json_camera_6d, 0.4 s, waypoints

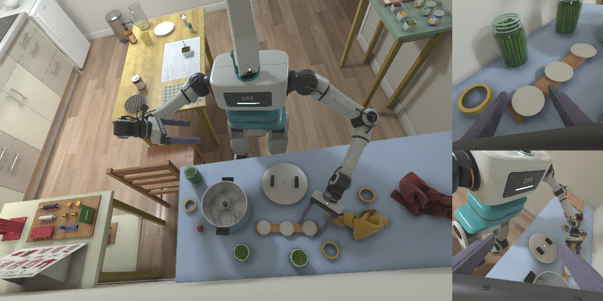R -141 -77 923, 87 0 49, 40 57 -72, 128. L 385 354 1030, -39 86 33, -75 -50 43, 83. Base. Camera 1161, -19 -46 -87
{"right": {"position": [-0.141, -0.077, 0.923], "rotation": [0.283, -0.821, -0.495, 0.400, 0.570, -0.717], "gripper": 0.128}, "left": {"position": [0.385, 0.354, 1.030], "rotation": [-0.531, 0.078, -0.844, -0.751, -0.504, 0.426], "gripper": 0.083}, "base": [0.000, 0.000, 0.000]}

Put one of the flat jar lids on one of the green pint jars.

{"right": {"position": [-0.141, -0.077, 0.923], "rotation": [0.283, -0.821, -0.495, 0.400, 0.570, -0.717], "gripper": 0.128}, "left": {"position": [0.385, 0.354, 1.030], "rotation": [-0.531, 0.078, -0.844, -0.751, -0.504, 0.426], "gripper": 0.058}, "base": [0.000, 0.000, 0.000]}
